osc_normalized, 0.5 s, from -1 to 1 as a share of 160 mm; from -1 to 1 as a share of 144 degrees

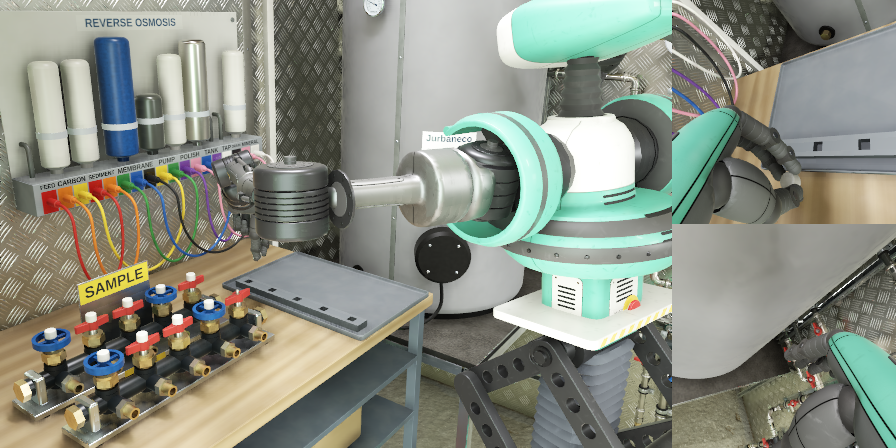R 264 -355 400, -1 0 -100, 88 -48 -1, 96, tips 15 -12 123, 21 106 124, 4 106 125, -13 107 122, -28 104 102. L 495 347 138, 1 1 -100, -74 67 0, 8, tips 15 -35 125, 24 -56 125, 6 -59 126, -10 -42 57, -22 -41 51. Base. Camera -539 911 597, 76 -56 -32, -59 -81 1

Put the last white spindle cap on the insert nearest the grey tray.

[0.000, 0.000, 0.000, 0.000, 0.000, 0.000, -1.00, 0.000, 0.000, 0.000, 0.000, 0.000, 0.000, 0.000, 0.000, 0.000, 0.000, 0.000, 0.000, 0.000, 0.000, 0.000, -0.511, 0.503, 0.103, -0.002, -0.001, -0.191, 1.00, 0.000, 0.000, 0.000, 0.000, 0.000, 0.000, 0.000, 0.000, 0.000, -0.006, -0.005, -0.005, 0.000, 0.000, 0.000, 0.000, 0.000, 0.000]
